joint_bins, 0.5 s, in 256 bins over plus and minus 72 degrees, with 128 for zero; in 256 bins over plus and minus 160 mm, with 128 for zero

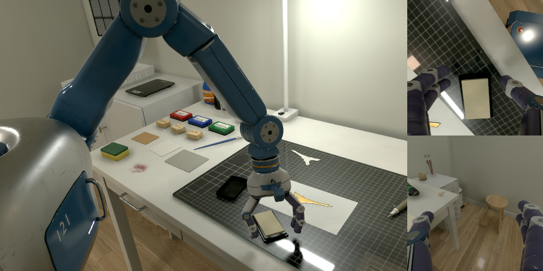R joints 156 54 132 5 62 34, 595 -407 189, 91 -32 -27, -30 -95 10, 126, tips 0 -75 146, 12 74 147, -12 74 147. L joints 142 0 112 25 -27 -17, 510 179 42, 6 -20 -98, -99 -11 -4, 79, tips 0 49 146, 12 -47 147, -12 -47 147. Torso joints 604. Camera 421 -389 579, -7 89 -45, 99 1 -12

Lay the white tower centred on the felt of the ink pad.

128 127 128 128 128 129 255 128 128 128 128 128 128 128 128 128 139 128 128 121 118 136 162 128 128 128 128 128 128 128 128 128 128
